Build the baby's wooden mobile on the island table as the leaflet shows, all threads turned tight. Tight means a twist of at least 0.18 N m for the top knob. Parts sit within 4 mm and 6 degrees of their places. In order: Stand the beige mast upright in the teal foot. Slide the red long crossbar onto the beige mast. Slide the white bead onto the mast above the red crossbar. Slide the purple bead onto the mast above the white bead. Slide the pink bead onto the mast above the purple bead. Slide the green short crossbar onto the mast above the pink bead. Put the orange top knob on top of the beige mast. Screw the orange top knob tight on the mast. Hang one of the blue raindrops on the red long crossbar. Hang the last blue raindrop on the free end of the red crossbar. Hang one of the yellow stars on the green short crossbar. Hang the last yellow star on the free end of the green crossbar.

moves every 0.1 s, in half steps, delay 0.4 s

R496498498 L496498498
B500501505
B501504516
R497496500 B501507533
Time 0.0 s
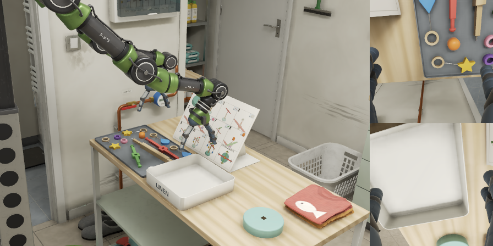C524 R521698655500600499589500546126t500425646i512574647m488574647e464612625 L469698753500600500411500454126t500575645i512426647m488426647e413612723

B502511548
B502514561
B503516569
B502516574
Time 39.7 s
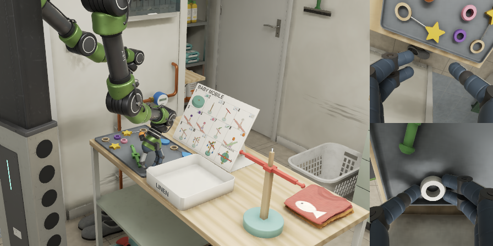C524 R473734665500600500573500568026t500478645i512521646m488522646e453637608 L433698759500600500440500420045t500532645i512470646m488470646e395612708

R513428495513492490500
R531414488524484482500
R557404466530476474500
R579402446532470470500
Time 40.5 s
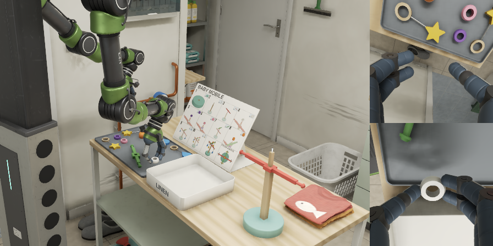C524 R479718663509599514565484574025t500478645i512521646m488521646e445639591 L433698759500600500440500420045t500532645i512470646m488470646e395612708

R612442397496470485500
R610440394493472488500
R605438390490472490500
R602434390487472493500
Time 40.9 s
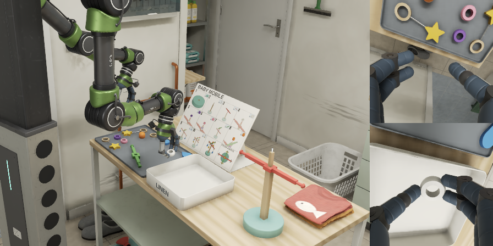C524 R498705649518594527547467582025t500478645i512521646m488521646e438639583 L433698759500600500440500420045t500532645i512470646m488470646e395611709

R599428390485474494500
R599424392485476497500
R594420393484476500500
R596418395484476500500
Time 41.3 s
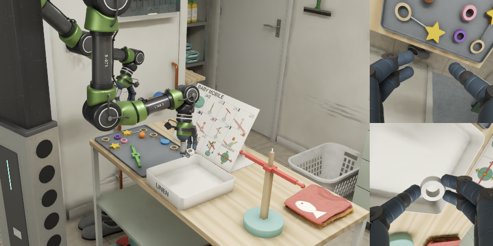C524 R514696634519594528532467589025t500478645i512521646m488521646e437639585 L433698759500600500440500420045t500532645i512470646m488470646e395611709

R596416395483476501500
R598416398484476502500
R602418400482476504500 L498498497
R605422403482478506500
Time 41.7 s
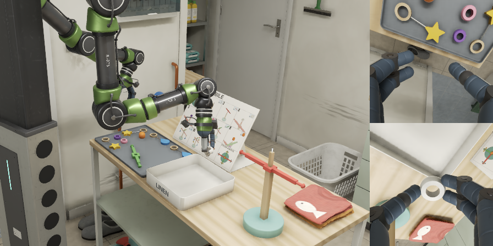C524 R531684616517596524517473595025t500478645i512521646m488521646e444639589 L433698759500600500440500420045t500532645i512470646m488470646e395612708

R611426405481478508500
R612430410480480510500
R612440415483482511500
R602452426484484512500
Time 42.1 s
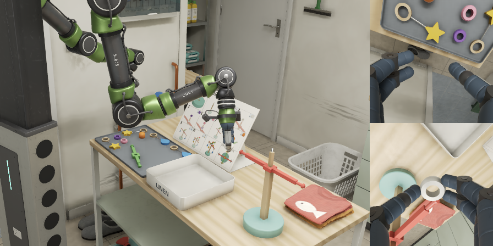C524 R547670599513598518504481598025t500478645i512521646m488521646e460638592 L433698759500600500440500420045t500532645i512470646m488470646e395612708

R580472440487488510500
R555488460491490507500
R528498478
hold
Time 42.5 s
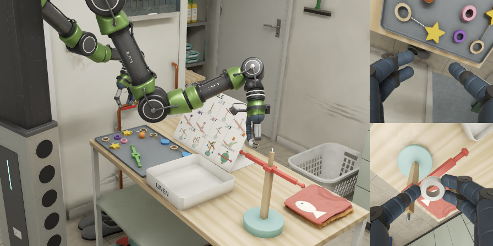C524 R569657581504600508491493599025t500478645i512521646m488521646e486629590 L434698759500600500440500420045t500532645i512470646m488470646e395612708

R500498497
hold
hold
hold
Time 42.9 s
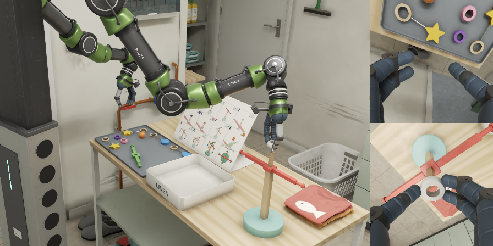C524 R579655575499600503486497599025t500478645i512521646m488521646e494625589 L434698759500600500440500420045t500532645i512470646m488470646e395612708

hold
R496498501
R494498502
hold
hold
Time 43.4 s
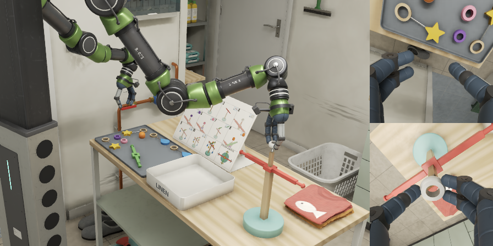C524 R579656574499600503486497599025t500478645i512521646m488521646e494625589 L434698759500600500440500420045t500532645i512470646m488470646e395612708

hold
hold
R496508501497500500500
R494518502
R494528502
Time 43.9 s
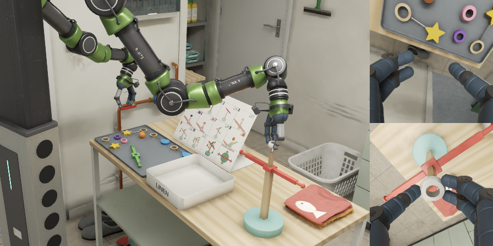C524 R579656575499600503486497599025t500478645i512521646m488521646e494625589 L434698759500600500440500420045t500532645i512470646m488470646e395612708

R496530501
R496534498
R496542498
R496550498
R497554500
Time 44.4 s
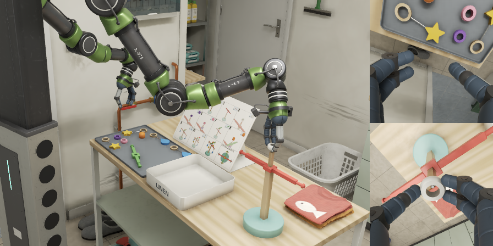C524 R578659575499600501486499599025t500478645i512521646m488521646e492625590 L434698759500600500440500420045t500532645i512470646m488470646e395612708

R497552500
R497544500
R497526500
R496512501
